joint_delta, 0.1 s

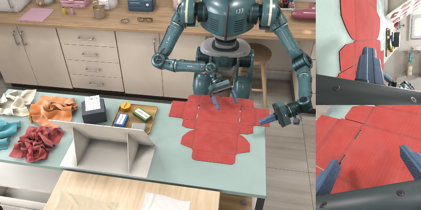R joints 40 27 -77 114 3 -60 55, 445 38 46, 67 46 -58, 56 -83 0, 100. L joints 40 36 -32 61 115 -66 -14, 595 206 82, 32 -88 -34, -23 -43 87, 0. Torso joints 387. Base. Camera 1845 23 1273, -73 -19 -66, -19 98 -6

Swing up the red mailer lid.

R497501499500495504501506 L515424542367534492366500
